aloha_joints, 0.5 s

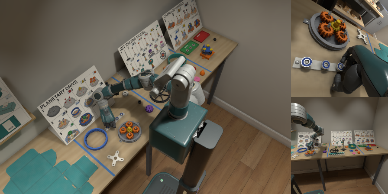R joints 62 18 -88 53 106 -85 -120, 497 -44 1, 0 0 -100, -87 49 0, 18, tips 16 24 107, 17 70 107, 6 43 74, -10 40 66, -22 39 60. Torso joints 827. Base. Camera -150 525 1351, 34 -51 -79, -83 -56 0
[1.074, 0.309, -1.542, 0.929, 1.845, -1.490, -2.098, 0.19, 0.016, 0.024, 0.107, 0.017, 0.070, 0.107, 0.006, 0.043, 0.074, -0.010, 0.040, 0.066, -0.022, 0.039, 0.060, 0.827, 0.000, 0.000, 0.000]

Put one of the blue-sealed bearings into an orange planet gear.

[1.073, 0.307, -1.541, 0.928, 1.844, -1.489, -2.098, 0.11, 0.017, 0.029, 0.106, 0.017, 0.067, 0.107, 0.006, 0.043, 0.073, -0.009, 0.040, 0.066, -0.021, 0.039, 0.060, 0.827, 0.000, 0.000, 0.000]
